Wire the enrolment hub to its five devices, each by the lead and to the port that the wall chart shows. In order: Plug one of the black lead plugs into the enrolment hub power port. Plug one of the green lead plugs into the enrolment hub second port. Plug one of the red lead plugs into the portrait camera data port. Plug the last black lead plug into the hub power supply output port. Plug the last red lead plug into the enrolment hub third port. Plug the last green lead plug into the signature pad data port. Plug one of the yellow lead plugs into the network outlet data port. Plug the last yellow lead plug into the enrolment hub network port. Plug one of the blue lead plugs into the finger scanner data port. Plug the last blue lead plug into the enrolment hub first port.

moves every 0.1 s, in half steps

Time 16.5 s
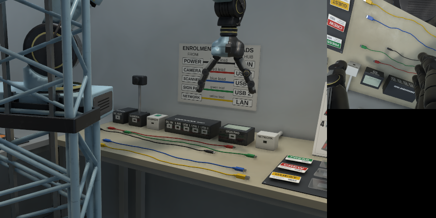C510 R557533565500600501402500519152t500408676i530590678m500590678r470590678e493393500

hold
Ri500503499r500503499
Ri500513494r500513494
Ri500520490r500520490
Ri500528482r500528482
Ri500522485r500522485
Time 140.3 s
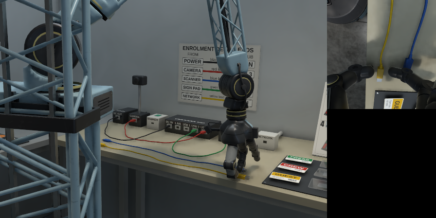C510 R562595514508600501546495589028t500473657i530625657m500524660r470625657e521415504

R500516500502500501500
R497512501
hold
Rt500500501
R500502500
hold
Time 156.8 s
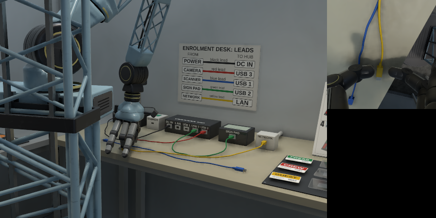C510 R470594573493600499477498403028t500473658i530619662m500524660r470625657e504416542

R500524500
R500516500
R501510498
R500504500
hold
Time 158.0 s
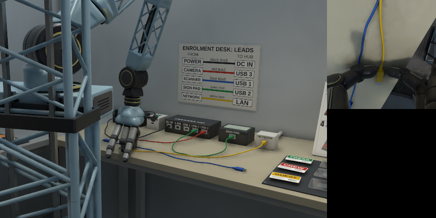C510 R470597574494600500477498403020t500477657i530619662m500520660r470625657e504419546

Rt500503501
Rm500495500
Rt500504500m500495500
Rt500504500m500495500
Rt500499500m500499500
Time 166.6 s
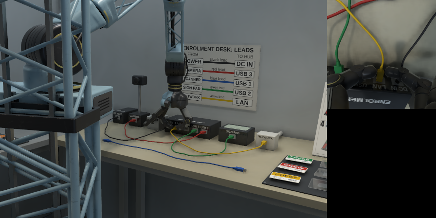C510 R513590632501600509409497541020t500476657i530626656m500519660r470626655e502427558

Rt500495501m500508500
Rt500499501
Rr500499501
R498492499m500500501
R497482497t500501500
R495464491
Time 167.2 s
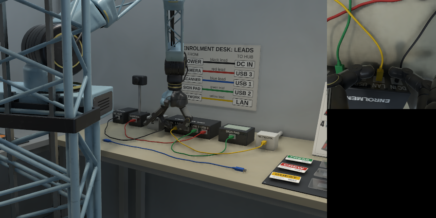C510 R513588631501600509409497541028t500473658i530625656m500525660r470625657e501426557

R488452486500496500500m500499500
R467454479499482502500
R445466472499466502500
R429482467499452502500
R421492466497446501500
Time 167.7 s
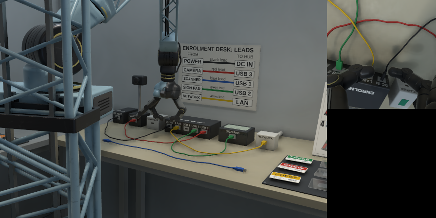C510 R502578625498600509402497519027t500474658i530625656m500524660r470624657e499417549

R417500464497442501500
R417500466499442502500
R416500464499442502500
R417504464497444501500
R417506466497444501500
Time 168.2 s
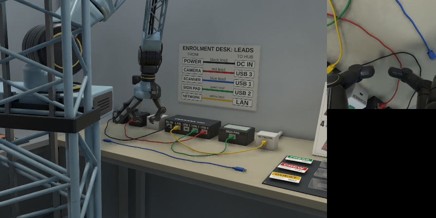C510 R480578616495600506406497467027t500474658i530625656m500524660r470624657e496414548

R417508466497442501500
R417508464499442502500
R417510466499444502500
R421512466497448501500e491506520
R425514467497452501500e487510525
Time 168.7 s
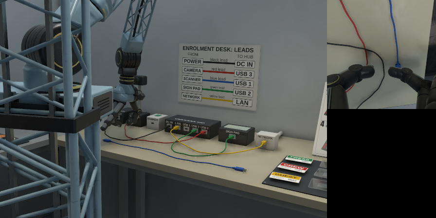C510 R458581606493600501435497424027t500474658i530625656m500524660r470624657e493414551

R436522472500466500500e480510531
R449528478500482500500e473510536
R463526484e476510531
R478518490499498502500e482508521
R490508493e492504509
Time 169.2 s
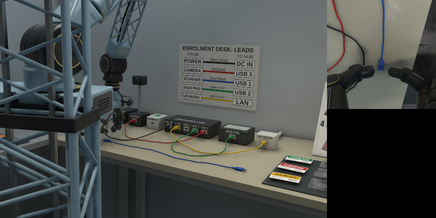C510 R447587601493600500449496414027t500474658i530625656m500524660r470624657e487416559

R499502497e498502504
Re500502500
hold
R500502500
R501508498500502500500
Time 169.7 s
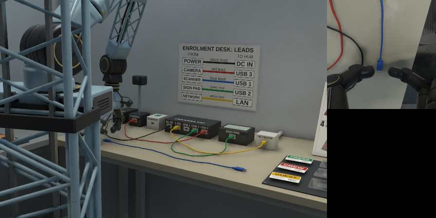C510 R446587600493600500449496414027t500474658i530625656m500524660r470624657e486416559

R503518499500504500500
R503526497501506498500
R504532495
R502530496500502500500
R503524499500502500500
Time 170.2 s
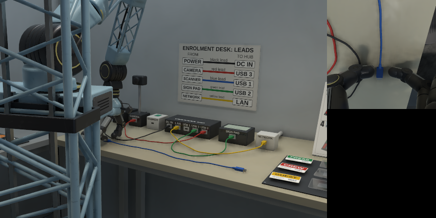C510 R447594600493600500447496416027t500474658i530625656m500524660r470624657e483419565

R502516501
R500510500
hold
hold
Rt500503501m500496500
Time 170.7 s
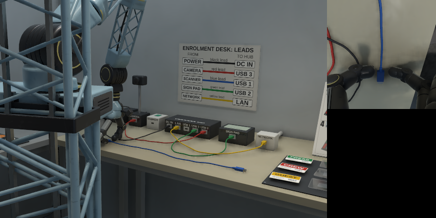C510 R447597600493600500446497416027t500474657i530625656m500524660r470624657e481420567

Rt500504501m500495500
Rm500495500
Rt500504500m500495499
Rt500503500m500495500
Rt500503500m500495500
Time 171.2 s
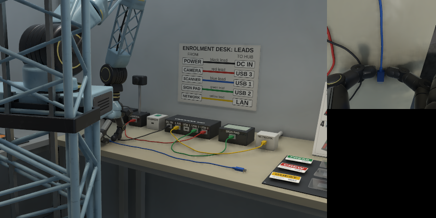C510 R447596600493600500446497416016t500478658i530625656m500517660r470624657e481420567

Rt500503500m500495500
Rt500504500m500495500
Rt500499500m500499499
Rt500507497i500497502m500488494r500498503
Rt500514492i500494505m500478485r500495504
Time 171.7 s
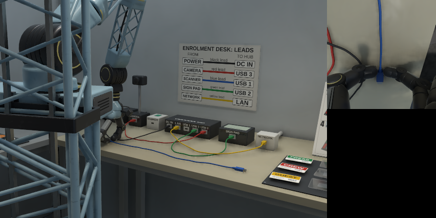C510 R447597600493600500446497416009t500480657i530623658m500513660r470624657e481420567

Rt500519489i500492507m500471479r500493506
Ri500492506r500492506
Ri500492506m500471480r500492506
Rt500519489i500492506r500492506
Ri500492505r500492505
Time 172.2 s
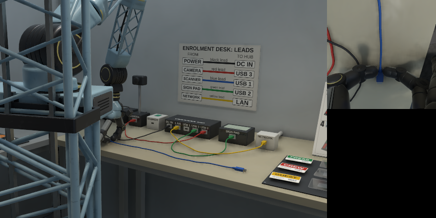C510 R447597600493600500446497416008t500481657i530613666m500513660r470613665e482421567

Ri500492505r500492505
Ri500492505r500492505
Ri500492505r500492505
Ri500516488r500513491
Ri500517488r500517488
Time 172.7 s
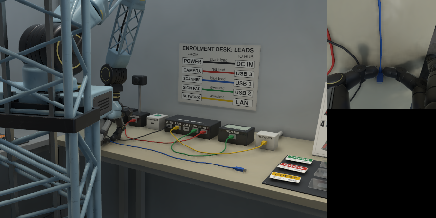C510 R447596600493600500446497416008t500481658i530610668m500513660r470610668e482421567

Ri500517488r500517488
Ri500514488r500513489
Ri500508493
Ri500503497r500505496
Ri500502498
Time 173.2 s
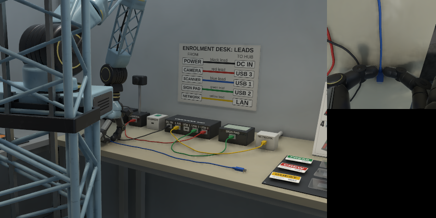C510 R447596600493600500446497416008t500481658i530626656m500513660r470627654e482421567

hold
hold
hold
R498496499
R498484499
R500466500
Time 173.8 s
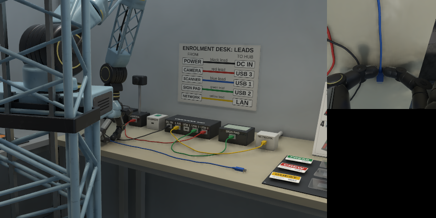C510 R447595600493600500446496416008t500481658i530627655m500513661r470627655e482420566

R502446501
R503426503500504500500
R507418509500510500500
R520436524498528499500
R535464541497546501500
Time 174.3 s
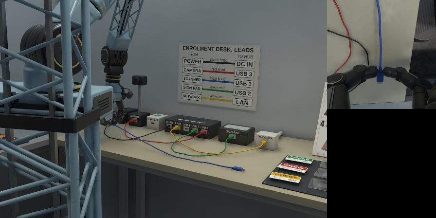C510 R448579601494600501441497419008t500481658i530627655m500513661r470627655e486410552

R541482552499554502500
R541488551500556500500
R542490549501556498500
R541496551501556498500
R541502551500556500500e497510518
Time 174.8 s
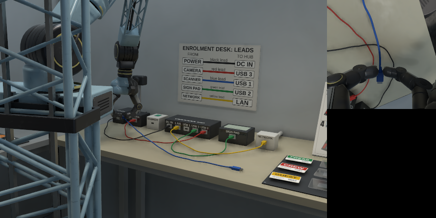C510 R460575616495600503407496462008t500481658i530627655m500513661r470627655e485410552

R540506550498556499500e497514523
R541510551499556497500e493516527
R540514550501554498500e488518532
R540520550501554498500e488520534
R540522548501554498500e487524536
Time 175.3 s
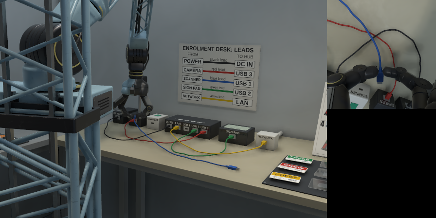C510 R470578629497600504401496513008t500481658i530627655m500513661r470627655e484415560

R538526547501552498500e489528536
R537526546501544498500e490530537
R532532542500528500500e498534536
R525534537500514500500e505536533
R517528527e506528522
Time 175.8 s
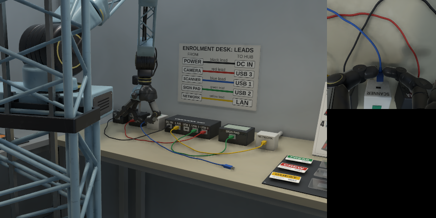C510 R479586641498600504411496545008t500481658i530627655m500513661r470627655e484424569

R511516516e503516512
R504508506e500506504
Re499500502
hold
R500498500501500498500
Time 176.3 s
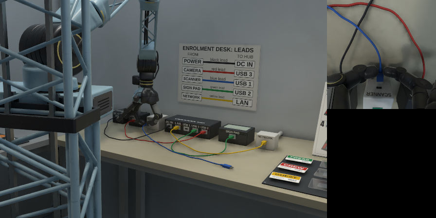C510 R480588643498600504411496546008t500481658i530627655m500513661r470627655e484426571

hold
hold
hold
R502500505
R504500511501500503500
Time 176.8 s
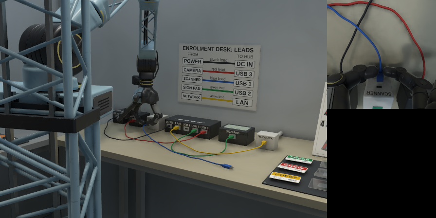C510 R481588644499600505411497546008t500481658i530627655m500513661r470627655e484426571

R508500512
R510500511
R506502511
R503504508
R504504506
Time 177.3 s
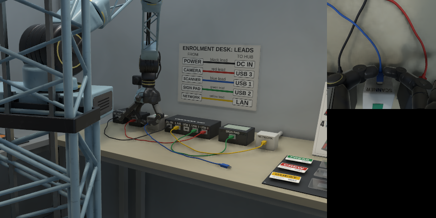C510 R482589647498600505411496546008t500481658i530627655m500513661r470627655e486428571

R504504506
R504502506
R504500506
R505498509
R507498509
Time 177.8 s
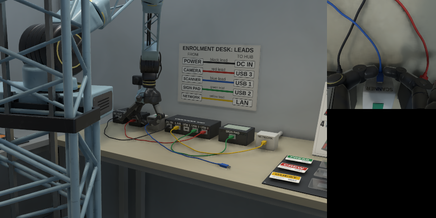C510 R483589648498600505411496546008t500481658i530627655m500513661r470627655e486429572

R506498511
R506498511
R508498512
R509498515
R510498517
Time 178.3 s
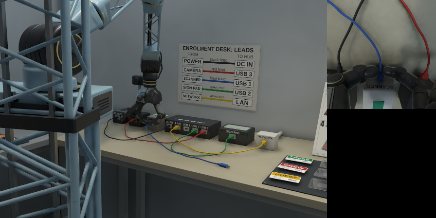C510 R484589649498600505411496545008t500481658i530627655m500513661r470627655e487430572

R507500514
Ri500499501r500501499
Rr500504496
R508498512
hold
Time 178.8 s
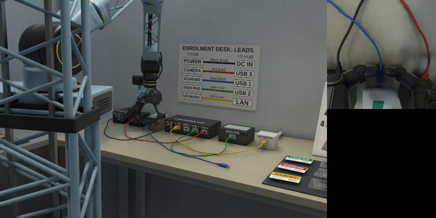C510 R484589649498600505411496545008t500482658i530626655m500513661r470629653e487430572

Rt500514492m500477485r500502498
R505498509t500505498m500491496r500499501
R504498506t500499500m500499500
R501498503m500501500
R501498498t500499500
R499500497t500499500m500501500
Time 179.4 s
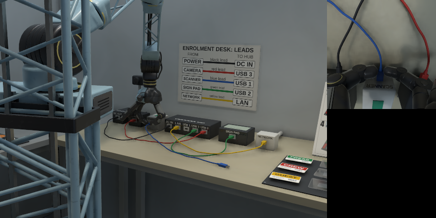C510 R484589649498600505411496545011t500480658i530626656m500514661r470629653e487430572

R500500496t500496500m500503500
Rt500494500m500508499r500499501
R499500497t500492500i500499501m500511499r500498502
Rt500495500m500508499r500497503
Rt500498500m500504500
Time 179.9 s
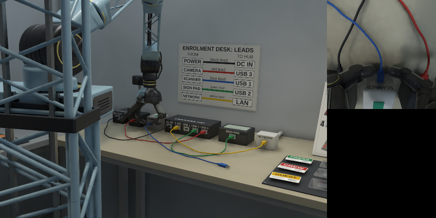C510 R484589648498600505411496546027t500474658i530626656m500524661r470627655e487429572

R500498500i500499501r500498502
R498490499
R497480497
R496464489500502500500
R498452480500506500500m500499499
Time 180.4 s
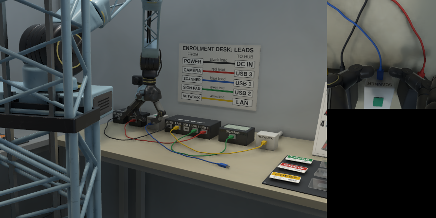C510 R483586648498600505411496546028t500473658i530625657m500525661r470625657e486426570

R515456456500518500500
R535468428500532500500
R556484406500546500500
R565494395498554499500
R568500392498558499500
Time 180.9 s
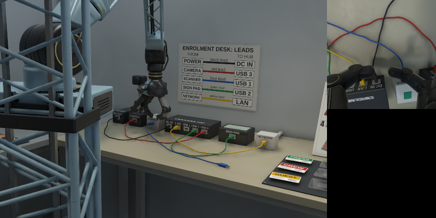C510 R493578628500600506431496572027t500474658i530625657m500524660r470625657e484414558

R568500392500558500500
R568502392500556500500
R569502390498556499500
R568504392498558499500
R568504394499558497500
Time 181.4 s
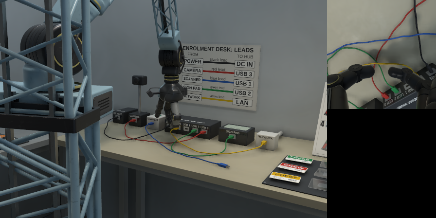C510 R512578600503600505477495597027t500474658i530625657m500524660r470625657e487407547

R568506392498556499500
R568506392498556499500
R568506392498556499500
R566508393499556497500
R566510393498556499500
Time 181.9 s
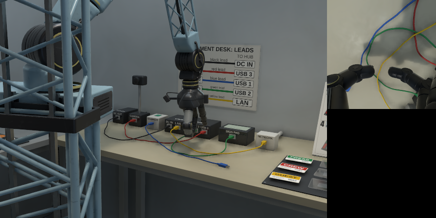C510 R531580571506600503529496595027t500474658i530625657m500524660r470625657e493405537

R568510394498556499500
R565512400498550499500
R557516409498540499500
R545522426498522499500
R535526445499510497500
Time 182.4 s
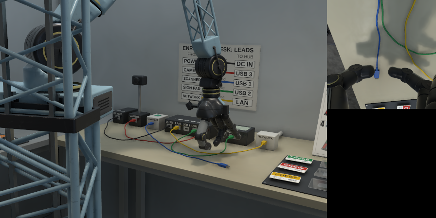C510 R547584546506600499564496577027t500474658i530625657m500524660r470625657e503408528

R522522464
R514514478
R506506487
hold
hold
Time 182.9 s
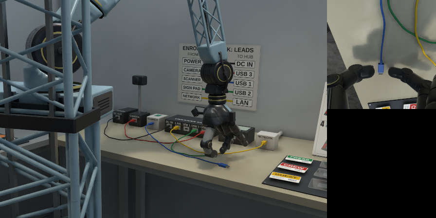C510 R550588540507600499565496576027t500474658i530625657m500524660r470625657e508410526

hold
R502508501
R504518500500498500500
R504528500
R504530500
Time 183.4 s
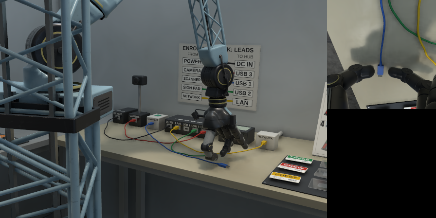C510 R551590540507600499565496576027t500474658i530625657m500524660r470625657e510413527

R502530501
R502524501
R500516500
R500510500
hold
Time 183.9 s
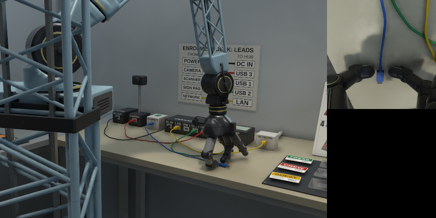C510 R551597540507600499565496576027t500474658i530625657m500524660r470625657e514417529

R500504500
hold
hold
Rt500501501m500499500
Rt500504501m500495500
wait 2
Rt500503500m500495500
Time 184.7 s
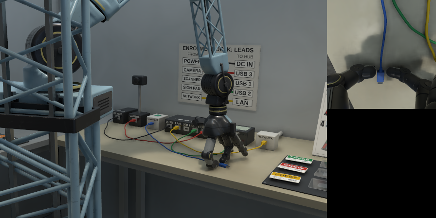C510 R551597540507600499565496576019t500477657i530625657m500520660r470625657e514417529

hold
Rt500502501m500495501
Rt500503501m500495500
Rt500503501m500495500
Rt500499501m500499500
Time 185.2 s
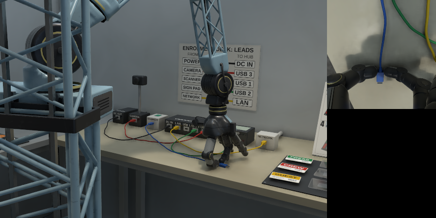C510 R551597540507600499565496576011t500480657i530625657m500514660r470625657e514417529

Rt500505497i500498502m500490494r500498502
Rt500512493i500495505m500479486r500494505
Rt500519489i500491508m500471479r500491508
Rt500518490i500491507m500472481r500492507
Ri500492506r500492506
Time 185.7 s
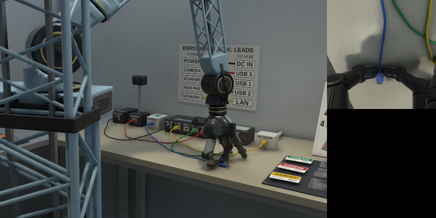C510 R551597540507600499565496576009t500480657i530618663m500513659r470618663e514417529

Rt500519490i500492506m500471480r500492506
R500502500t500519489i500492506r500493505
Rm500471479
Rt500520489i500492505m500470479
Ri500507494r500507495
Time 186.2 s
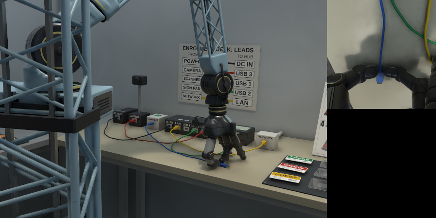C510 R552597540508600500565495576008t500481657i530614666m500513660r470610669e514417528

Ri500515487r500513490
Rm500469478r500513489
Ri500508493r500511491
Ri500501499r500504497
Ri500498502r500502498
